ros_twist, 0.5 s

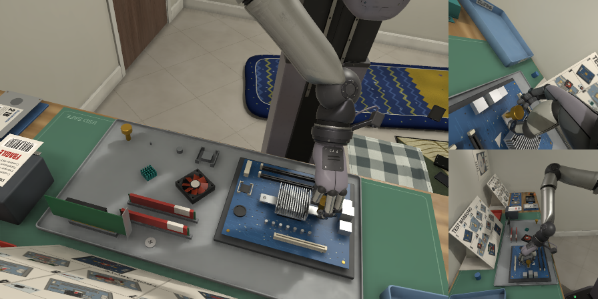R 486 -139 870, -1 0 -100, 100 -6 -1, 30, tips 13 18 105, 20 61 105, 6 61 105, -8 34 55. Base. Camera 832 -347 1361, -69 4 -73, 0 100 6

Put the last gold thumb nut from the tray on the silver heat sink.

twist: {linear: {x: -0.052, y: -0.101, z: 0.064}, angular: {x: -0.26, y: -0.27, z: 0.35}}
gripper: {position: 0.030}
thumb: {thumb_x: 0.000, thumb_y: 0.000, thumb_z: 0.000}
index: {index_x: 0.000, index_y: 0.000, index_z: 0.000}
middle: {middle_x: 0.000, middle_y: 0.000, middle_z: 0.000}
ring: {ring_x: 0.000, ring_y: 0.000, ring_z: 0.000}
cmd_vel: {linear: {x: 0.000, y: 0.000}, angular: {z: 0.000}}
